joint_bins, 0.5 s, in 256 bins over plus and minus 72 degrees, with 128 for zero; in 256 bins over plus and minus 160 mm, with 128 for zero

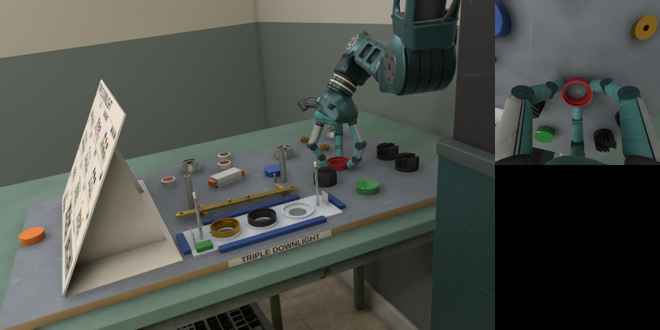R joints 14 4 92 40 -102 84, 394 -7 855, 0 0 -100, -3 -100 0, 47, tips 0 -33 152, 27 15 152, -28 16 152. Torso joints 800. Base. Camera -434 426 1219, 90 -24 -36, -30 -95 -11

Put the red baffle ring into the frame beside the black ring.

126 126 144 130 119 136 55 128 128 128 129 128 128 128 128 128 128 128 128 128
